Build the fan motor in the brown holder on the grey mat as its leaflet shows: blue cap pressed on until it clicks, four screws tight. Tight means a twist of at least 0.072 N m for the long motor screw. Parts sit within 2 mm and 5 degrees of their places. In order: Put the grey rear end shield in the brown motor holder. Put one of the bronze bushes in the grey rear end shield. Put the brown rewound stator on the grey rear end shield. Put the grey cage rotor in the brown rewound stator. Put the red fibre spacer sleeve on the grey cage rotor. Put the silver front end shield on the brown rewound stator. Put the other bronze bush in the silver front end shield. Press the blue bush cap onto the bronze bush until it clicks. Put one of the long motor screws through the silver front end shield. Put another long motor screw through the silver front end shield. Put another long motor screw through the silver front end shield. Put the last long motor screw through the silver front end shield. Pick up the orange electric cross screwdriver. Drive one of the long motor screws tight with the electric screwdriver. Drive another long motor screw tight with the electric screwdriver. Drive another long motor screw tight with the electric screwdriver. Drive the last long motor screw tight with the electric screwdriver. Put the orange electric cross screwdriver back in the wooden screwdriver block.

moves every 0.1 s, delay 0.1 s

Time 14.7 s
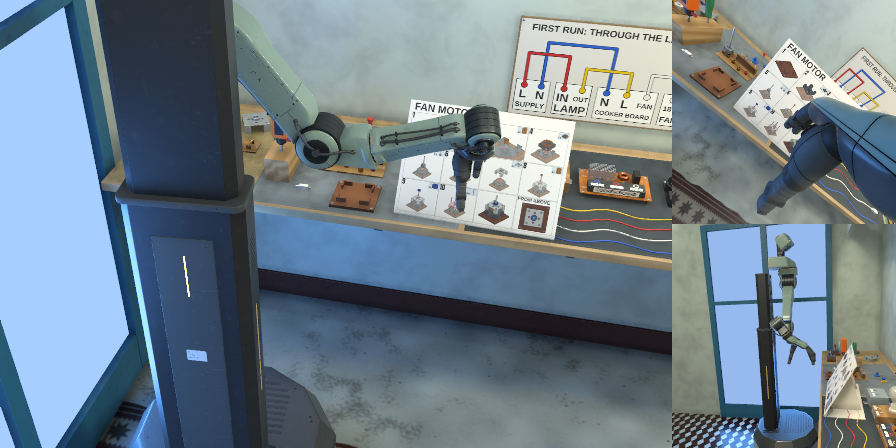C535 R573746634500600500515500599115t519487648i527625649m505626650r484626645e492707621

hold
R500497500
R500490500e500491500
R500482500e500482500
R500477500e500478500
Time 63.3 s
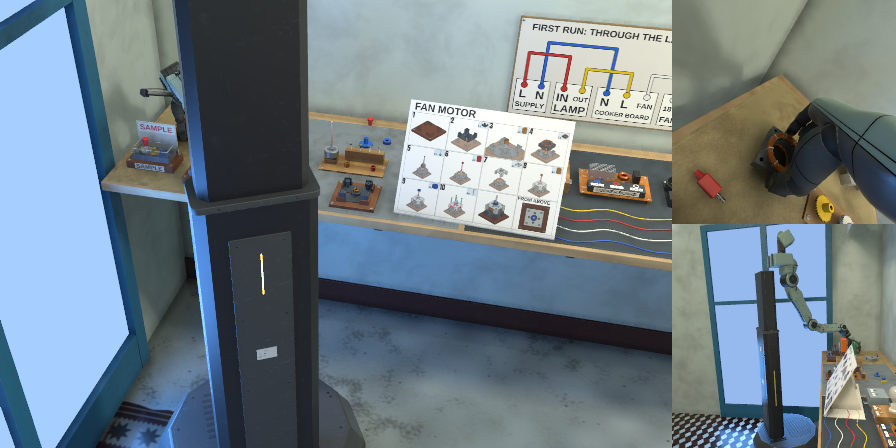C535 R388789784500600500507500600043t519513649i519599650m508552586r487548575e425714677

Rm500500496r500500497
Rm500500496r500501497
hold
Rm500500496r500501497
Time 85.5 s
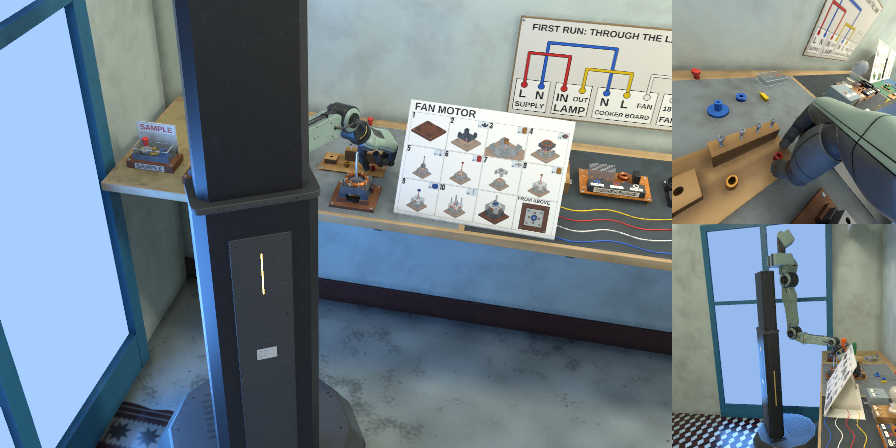C535 R530789732494596526593496536011t519535649i520578650m508553589r487548579e448725639

hold
hold
Rt500502500i500498500
Rt500506500i501495500
hold
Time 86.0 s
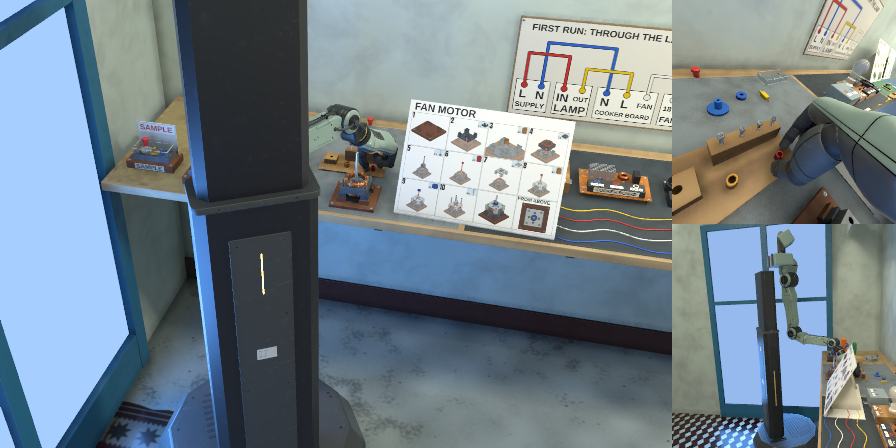C535 R530790732494596526593496536010t519535649i521577650m508553589r487548579e448725640

Rt500505500i501495500
Rt500505500i500495500
Rt500505500i500495500
Rt500502499i500498499
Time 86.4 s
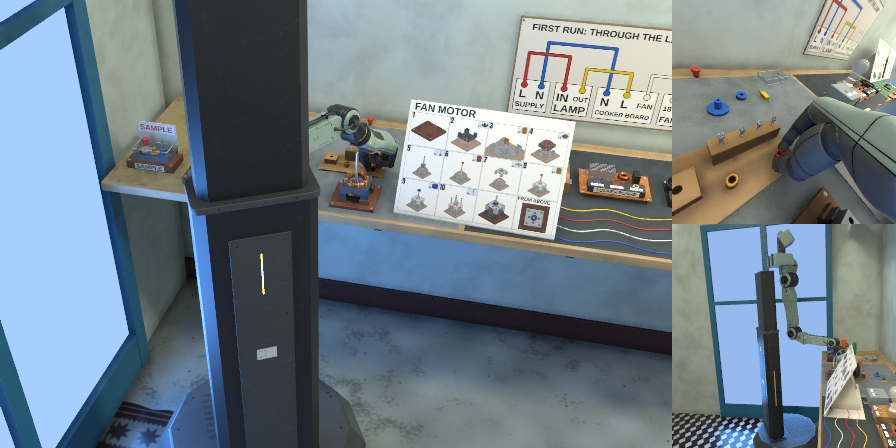C535 R530790732494596526593496536002t520541649i521571651m508553589r487548579e448725640

Rt500506498i501494498m500500499r500500499
Rt501511496i502489496m500500496r500500496
Rt501512496i502488496
Rt501511497i502490497m500500496r500500496
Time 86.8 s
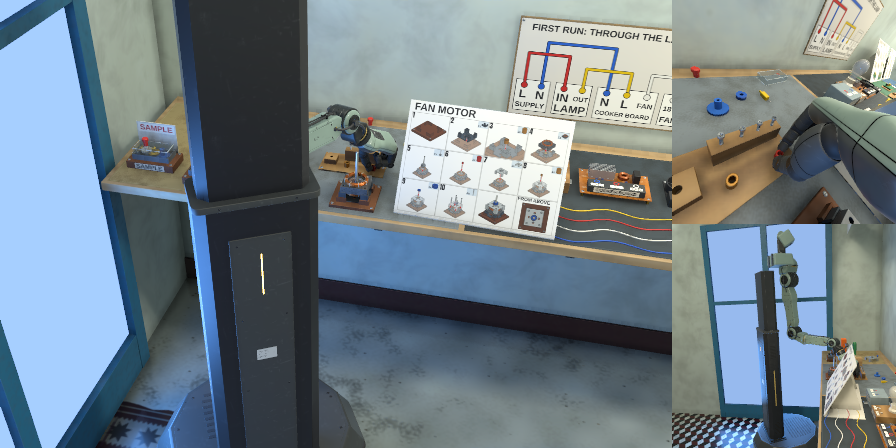C535 R530790732494596526593496536000t519543648i522570650m508553587r487548577e448725640

Rt501506498i501494498m500500496r500500497
Rt501505499i501495499m500500496r500500497
Rm500500496r500501497
Rm500500496
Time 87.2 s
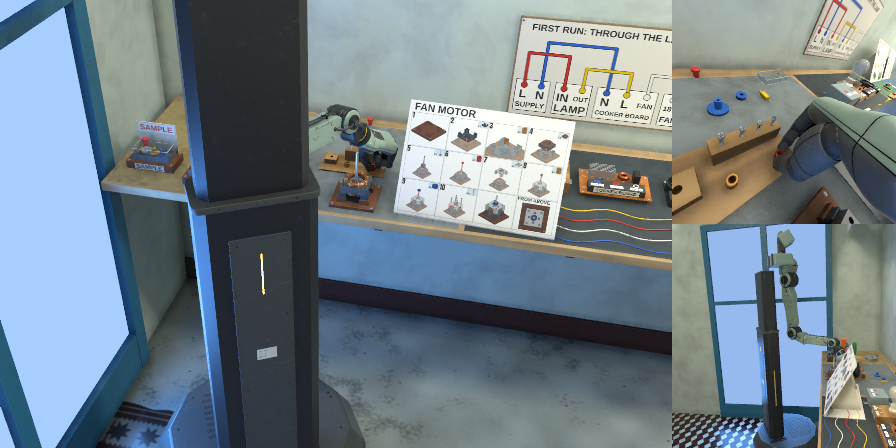C535 R530790732494596526593496536000t519542648i522570650m508553582r487549573e448725640

R500499500r500501498
R500492499
R499484498
R497474494500498499500
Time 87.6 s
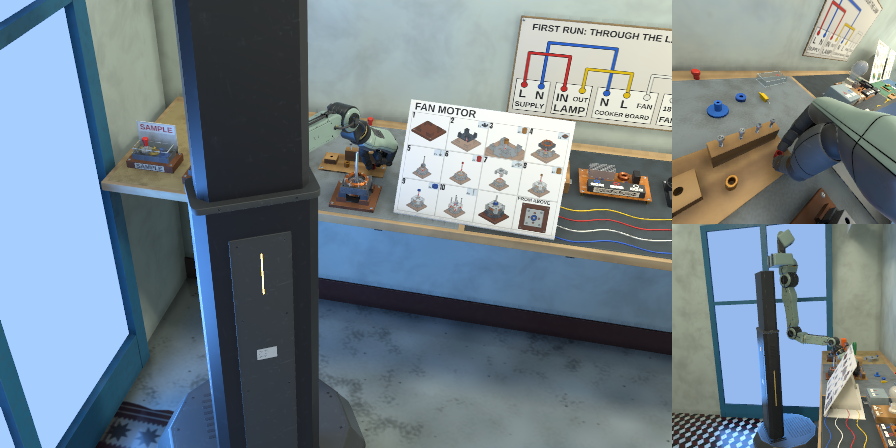C535 R530788731494596526593496536000t519542649i522570650m508553579r487550570e448725639

R495467489499495499500
R493462482499493500500i500494498r500501500
R490459476500491500500t502507498i501492498m500501499r500501499
R488460471500489500500t502509497i501491497r500501498
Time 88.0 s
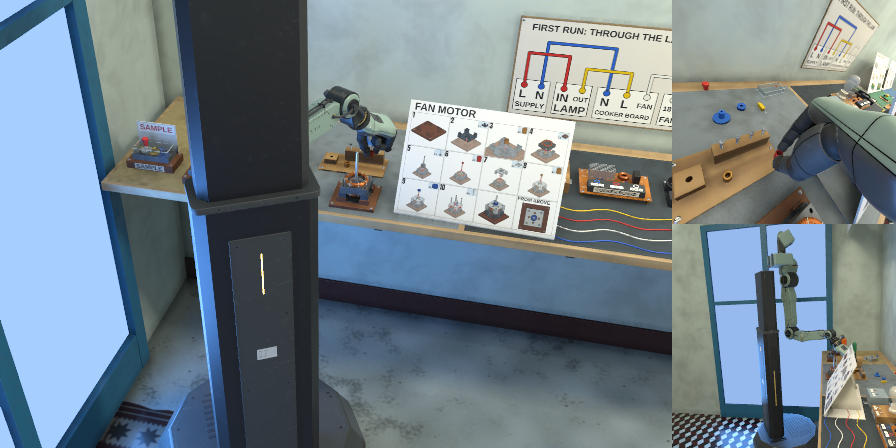C535 R527772725493597525590495543000t519542649i521570650m508553578r487550570e445726635

R486463468499488500500t502510497i502490497m500501498
R486467466499487500500t501511497i501489496r500501498
R486471465499486500500t502512496i502488496
R486479466499486501500
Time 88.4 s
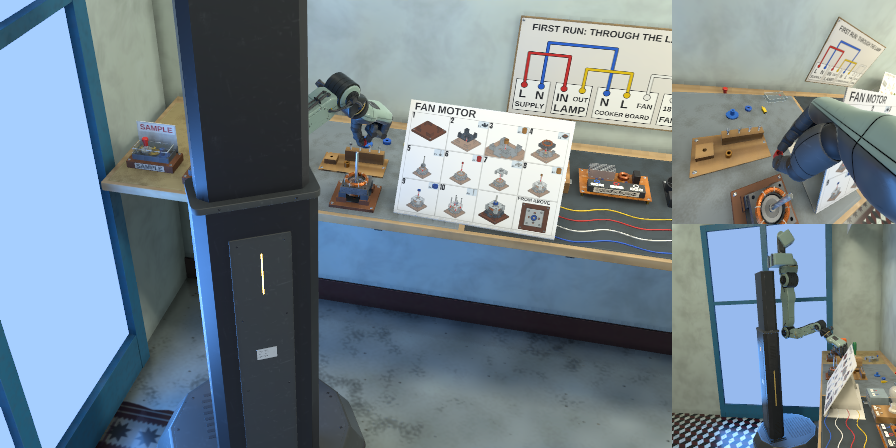C535 R521757711490597523581494559000t520542648i521569650m508554576r487551568e437725630

R487487470499488501500
R491498479500492501500m500500499
R495508488500495501500
R498508495t501510497i501490497
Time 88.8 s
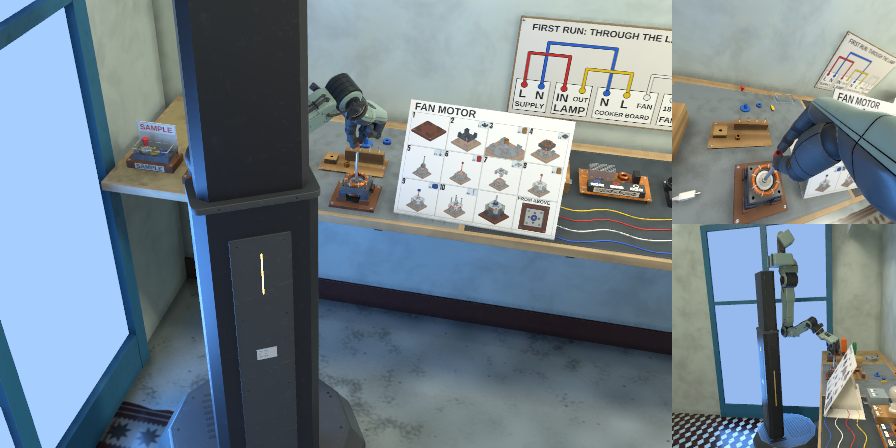C535 R516753700487597521571494570000t520543648i522569650m508554576r487552567e431725628

Rt501506498i501494498
R500500500499500500500t501505499i501495498m500500501r500500501
Rm500499502r500499502
hold
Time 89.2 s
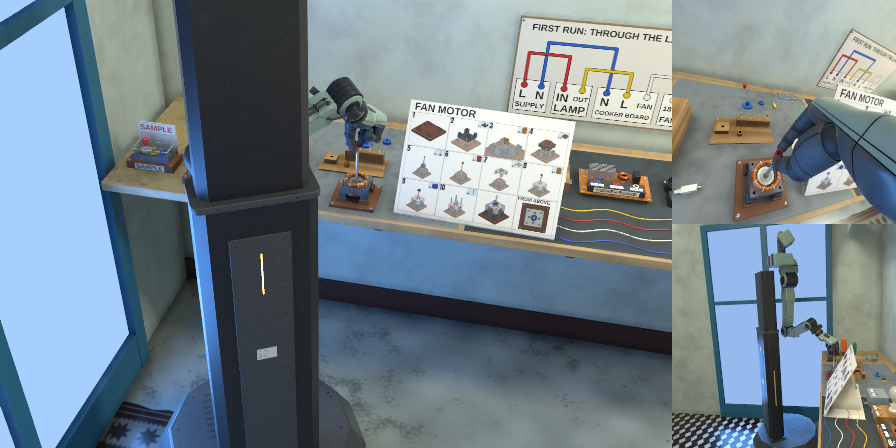C535 R515754699486597520570495571001t520542648i522570650m508554576r487552568e430724628

R501500500i500495499m500499502
R502500500
R503501500500500501500
R503502500
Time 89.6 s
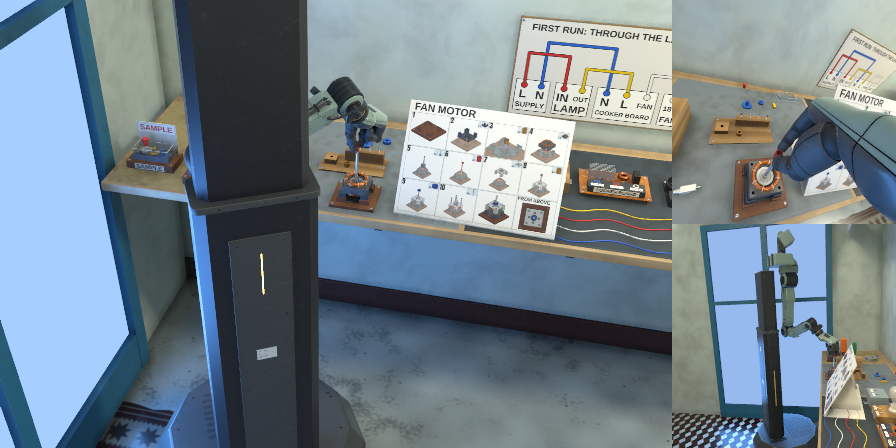C535 R516754699486597520570495571000t520542649i521570650m509553578r487551569e430725628

R503502500500500501500
R502502500500500501500
R500503499
R500504499
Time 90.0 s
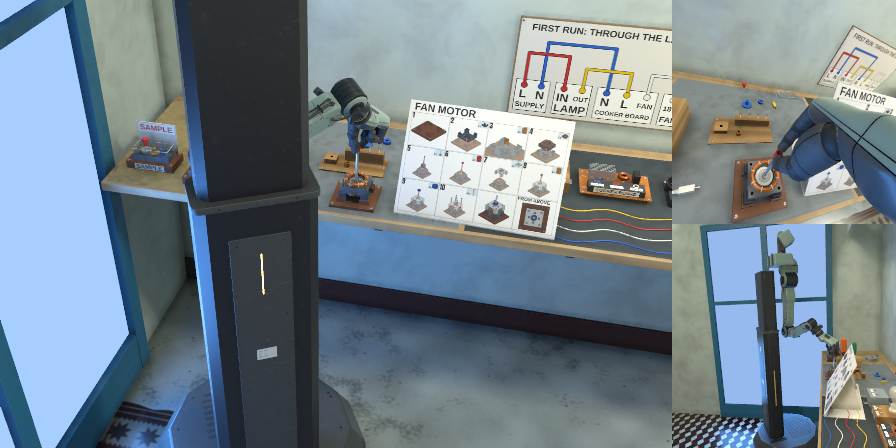C535 R517755699484597520570496571000t520542649i521570650m509553578r487551569e432725629

R500505500
hold
hold
hold
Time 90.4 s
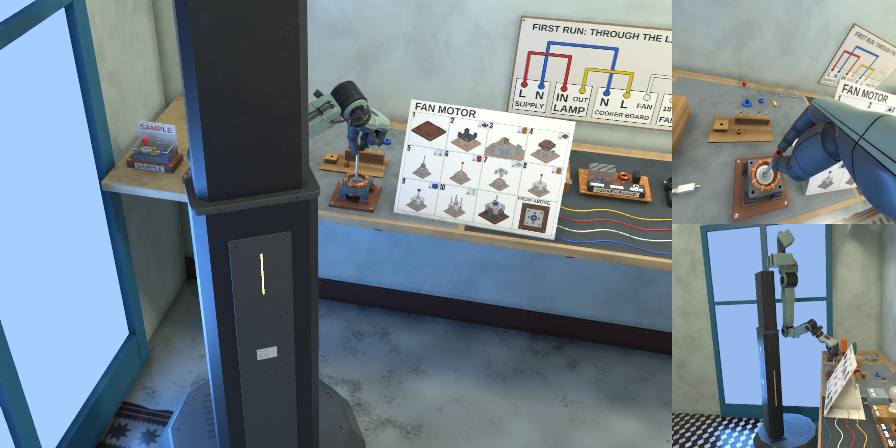C535 R517757699484597520570496571000t520542649i521570650m509553578r487551569e432725629

R500511500
R500522500
R499527500
R500528500
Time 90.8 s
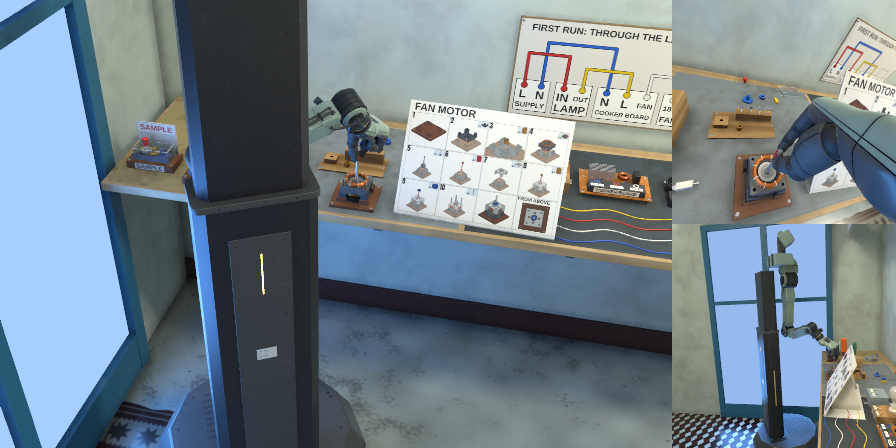C535 R517763699484597520570497571000t520542649i521570650m509553578r487551569e431725629

R500526499
R500522499t500506498i501493497
R500516500t500505499i501494498m500501499
R500511500m500501500
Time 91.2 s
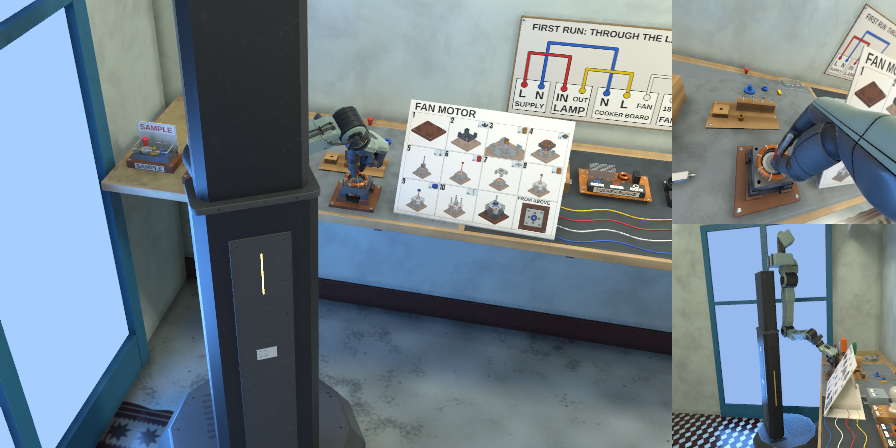C535 R517774699484597520570497571000t520542649i521570650m509553578r487551569e429724628

R500507500i501495499
R500504500
R500502500
hold
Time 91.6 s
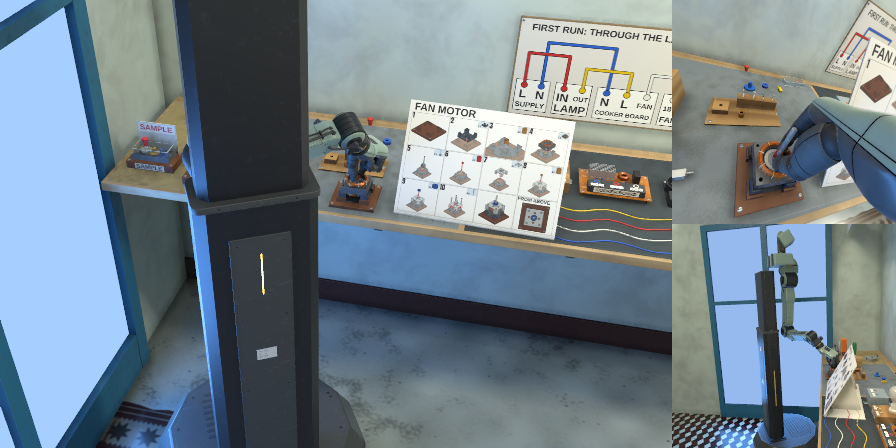C535 R517776699484597520570496571001t519542649i522570650m509554578r487551569e429724628

hold
Rt501504499i500496499
Rt500501500i500499500
Rt500499500i500501500
hold
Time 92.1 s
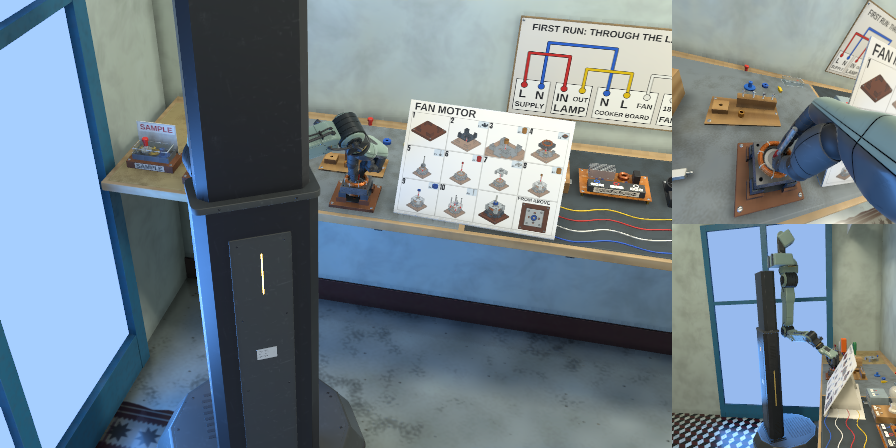C535 R517777699484597520570496571001t519542649i521570650m509554578r487551569e429724628

Rt500499500i500501500
Rt500499500i500501500
Rt500497500i500503500
Rt500494500i499506500m500500502r500499503
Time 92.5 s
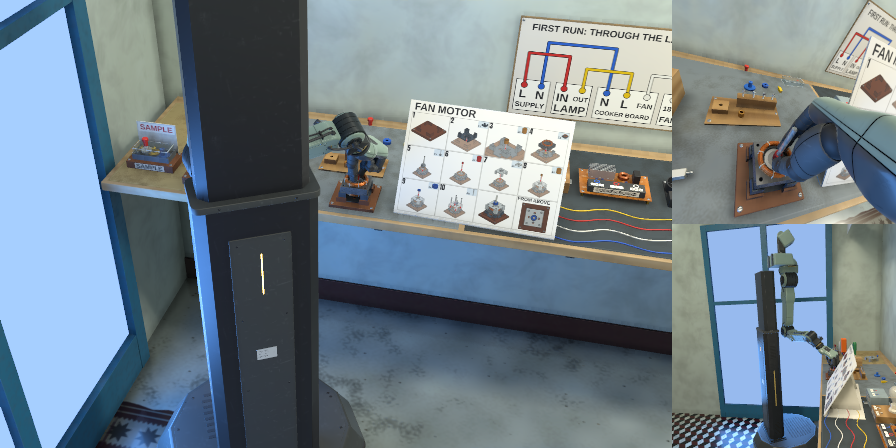C535 R517777699484597520570496571004t519540649i522572650m509554578r487551569e429724628

Rt500493500i499506500m500501504r500499506
Rt500493500i499505500m499499507r500498507
Rt500493500i499505500m499500505r500499506
Rt500493500i499505500r500499504
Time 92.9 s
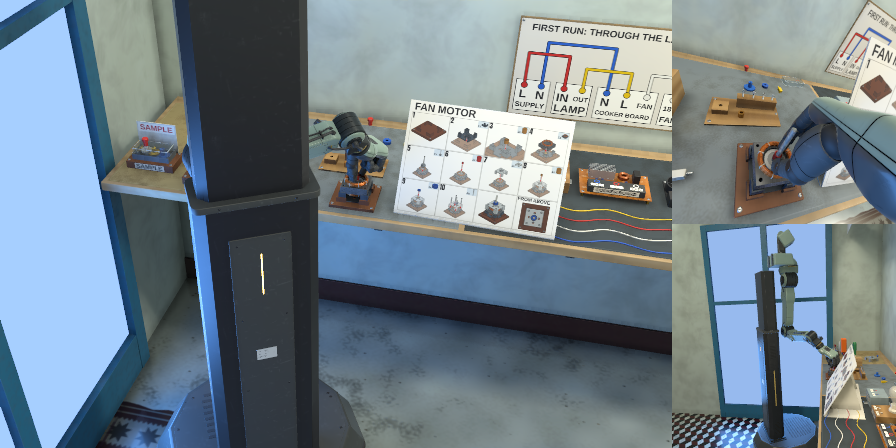C535 R517776699485597520570496571008t520537648i521575650m508554583r487549575e429724628

Rt500492501i499505501m500500503r500500503
Rt499492501i498506501
R499500500t499489501i498509501
R499493500t499485501i498514500m500500502
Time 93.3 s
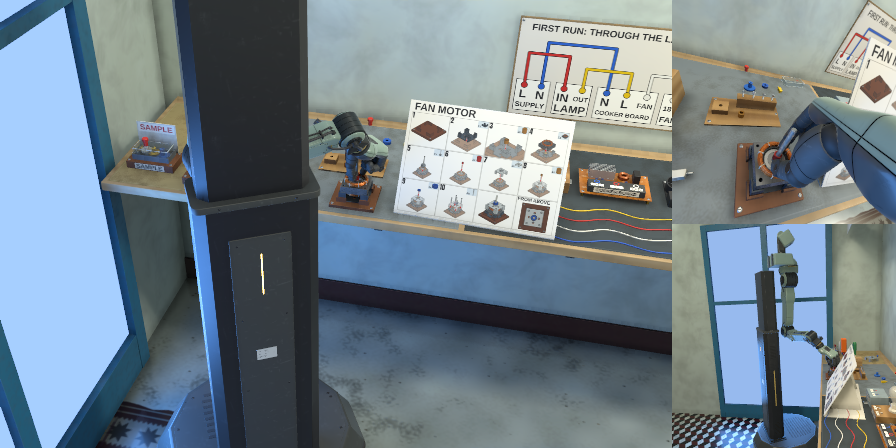C535 R517776699485597521570496571010t520535647i521577649m508553587r487549580e429724628

R499484500t499480501i498518500
R499473502i499509500m500499501
R497463504500499500500t500493500i500506500m500499501
R495456508500497500500t500496500i500505500
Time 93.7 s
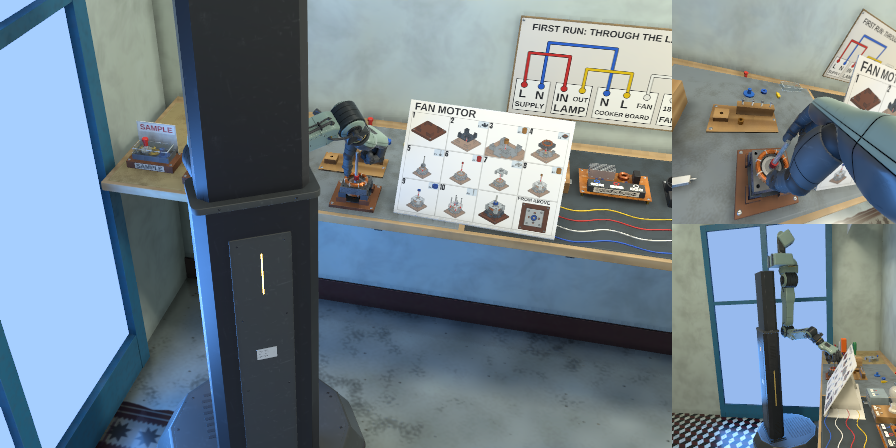C535 R516767699485597520570496571038t519516649i519594650m508553589r487549580e429724628

R492453513500496500500t500494500i500508500
R489453518499495499500t500491500i500510500
R485455523499494499500t500490500i501511500
R482459528500493499500t500489500i501511500
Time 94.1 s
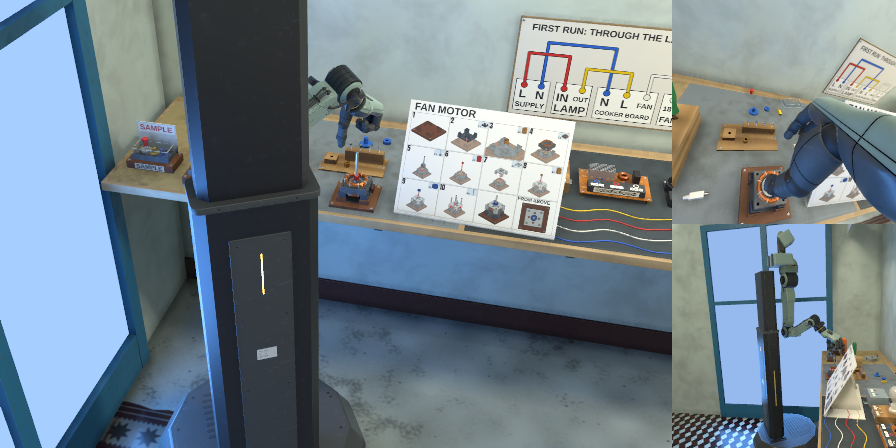C535 R512747705485597518566496575051t519508649i519604650m508552590r487549580e434725629

R479463531499491499500t500492500i500508500
R477468535499490498500i500504500
R476472538499490498500
R474477540499490498500
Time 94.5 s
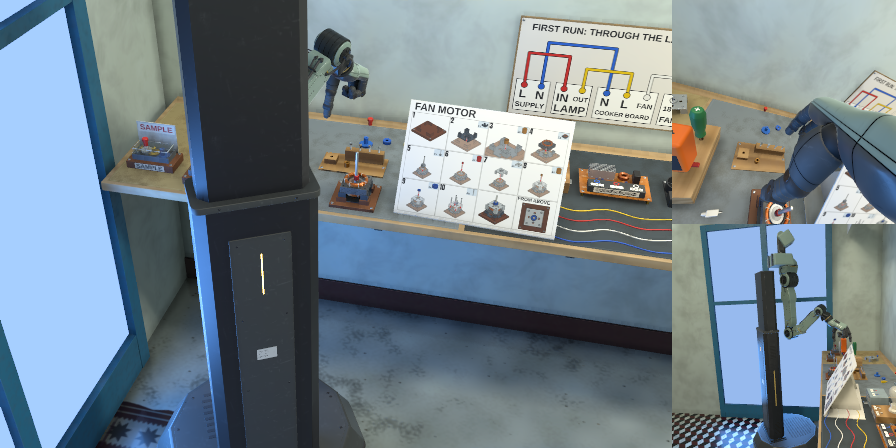C535 R503732719487598515555495583065t519499649i519613650m508552590r487549580e443726634

R472481542500489498500
R471486543500488498500
R471490543499488498500
R471495543499488498500
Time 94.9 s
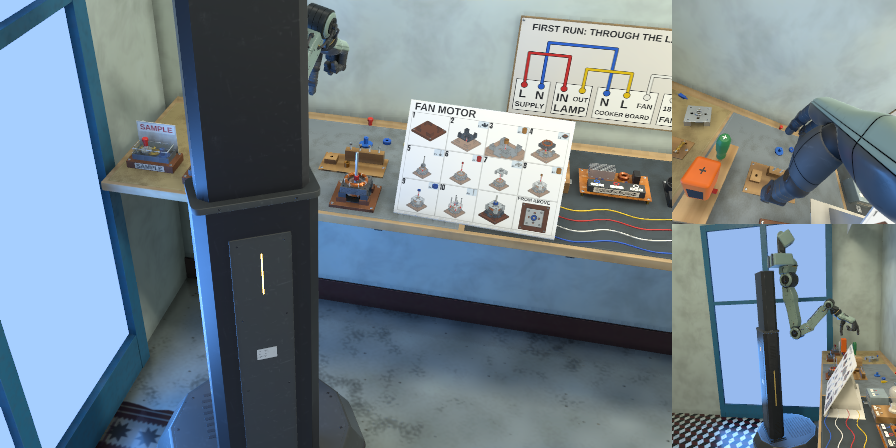C535 R491724738489599511541495591065t519499649i519613650m508552590r487549580e452725645

R471498544499488498500
R470502544500488498500
R471506544500489498500
R471510543500489497500
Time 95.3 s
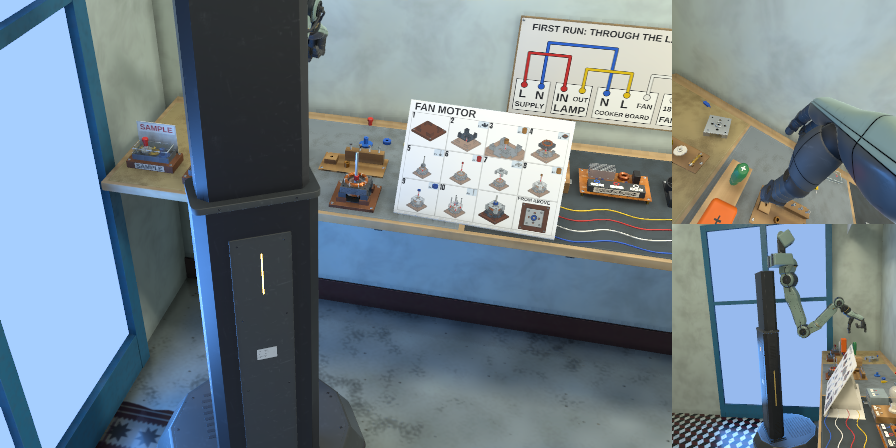C535 R478724757491599506524496597065t519499649i519613650m508552590r487549580e454722659

R471513543500489497500
R472518541500489498500
R473521540500489498500
R475525538500490498500
